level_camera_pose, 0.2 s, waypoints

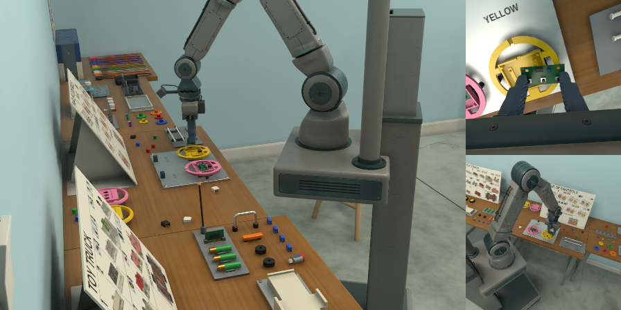R -145 607 1703, 1 100 2, -2 -2 100, 40. Base. Camera 674, -1 37 93, 100 3 0
R464652676501600502498498600040 B500500500

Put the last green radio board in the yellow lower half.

R465653671500600500478500597034
